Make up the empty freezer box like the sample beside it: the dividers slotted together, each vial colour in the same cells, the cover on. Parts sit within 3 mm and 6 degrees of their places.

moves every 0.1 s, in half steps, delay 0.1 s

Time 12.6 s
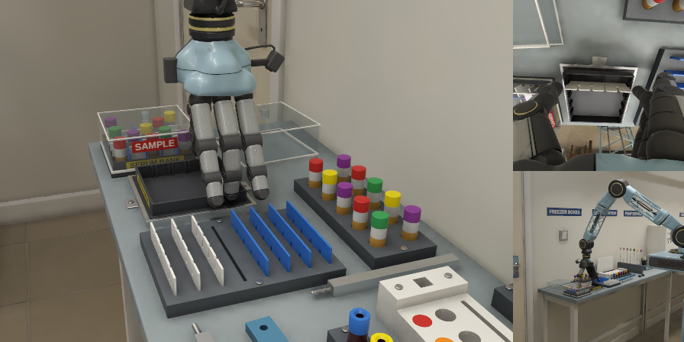C524 R485581440500600499535499406129t500423676i530608670m500575679r470608670e424417414

Ri500513490m500501499r500513490
Ri500510492r500510492
hold
Ri500505496m500501500r500505496
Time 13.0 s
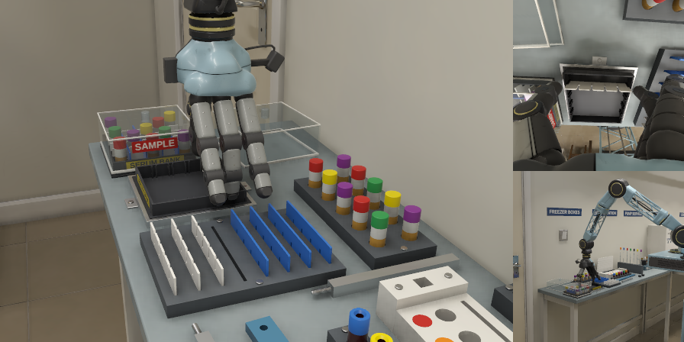C524 R485581440500600499535499406130t500422676i530616664m500575678r470616664e424417414

R500494500
R500484500
R499474494i500505496r500505496
R499464482i500505496r500505496
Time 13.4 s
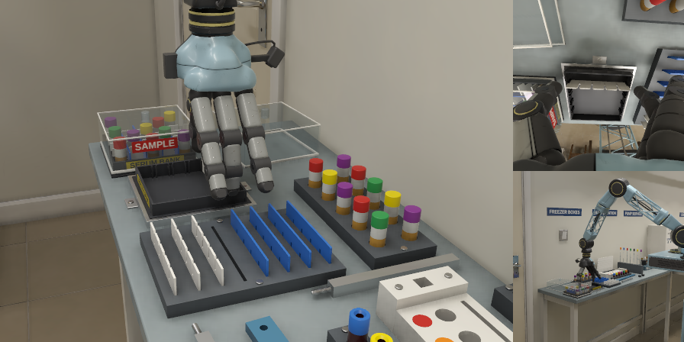C524 R484578439500600499535499406131t500422676i530621661m500576678r470621661e423414413

R501466462
R502482439
R502496418
R502500407
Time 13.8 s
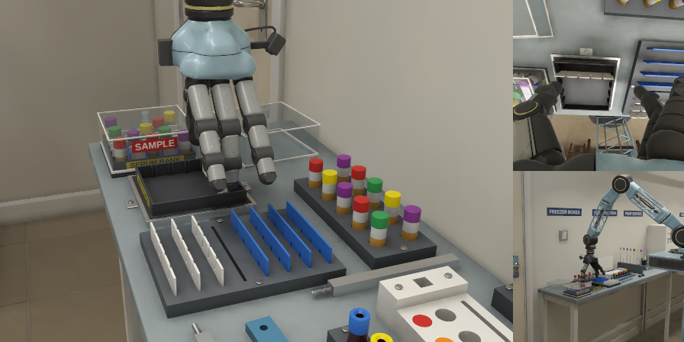C524 R485573429500600499535499406131t500422676i530624657m500576678r470624657e423410408

R503498404
R502500402
R503500404
R503500404
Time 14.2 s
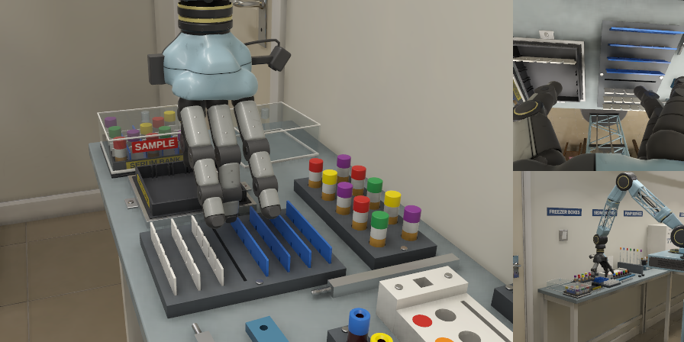C524 R485573406500600500535499407131t500422676i530625657m500576678r470625657e429404393

R500504415
R500514436
R499528459
R500538479
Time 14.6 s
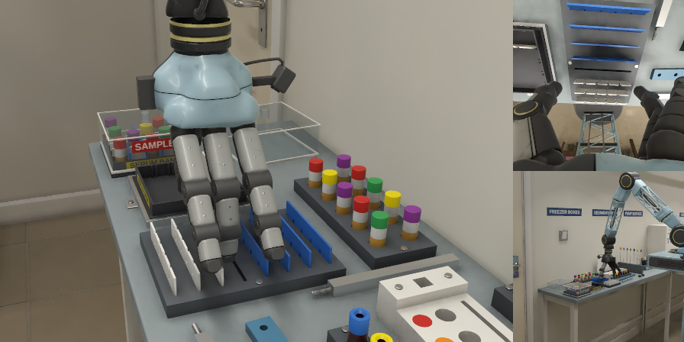C524 R485576392500600500535499406131t500422676i530625657m500576678r470625657e433403386

R500534493
R502526499
R501516502
hold
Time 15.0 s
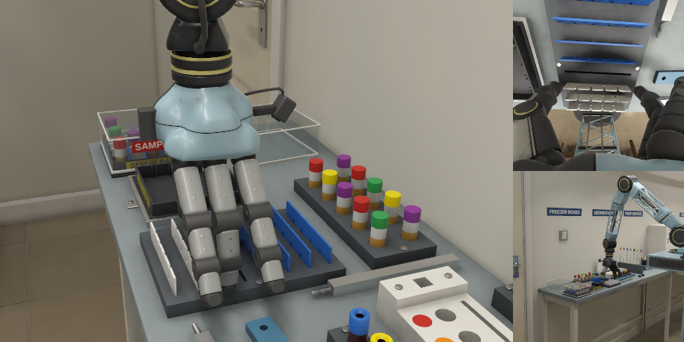C524 R486583390500600499535499406131t500422676i530625657m500576678r470625657e439408385

hold
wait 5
Rt500504500m500496500
R499500498t500505500m500495500
Rm500495500
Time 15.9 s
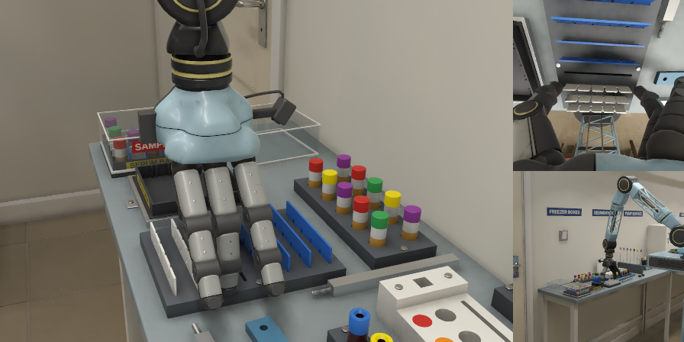C524 R485583390500600499535499406128t500423676i530625657m500575678r470625657e439408386

Rt500503500m500494500
Rt500502500m500494500
Rt500502500m500496500
Rt500500501i500499501m500496501r500499501
R500498500t500504501i500494505m500492501r500494505
R500490500i500493506r500493506
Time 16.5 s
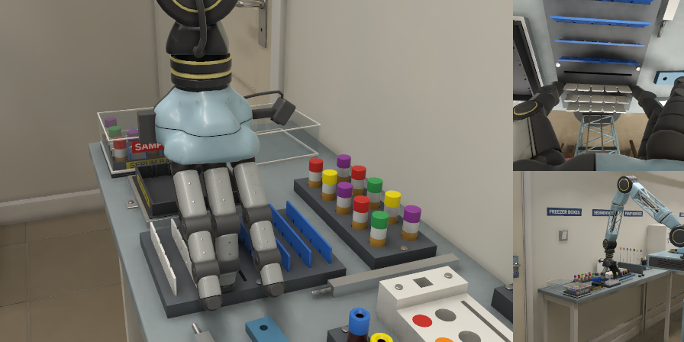C524 R485583390500600499535499406119t500426676i530623658m500568678r470623658e439408385

R500480500t500507501i500493506m500491501r500493506
R500464500i500492506r500492506
R499452505i500492506r500492506
R497454523i500492506r500492506
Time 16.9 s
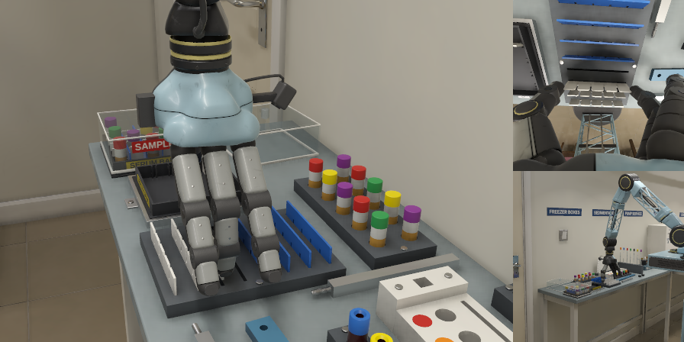C524 R485577390500600499535499406118t500426676i530615665m500567678r470615665e436405385

R496466541497502499500i500492505r500492505
R491484565
R488496583
R487502593i500496502r500496502
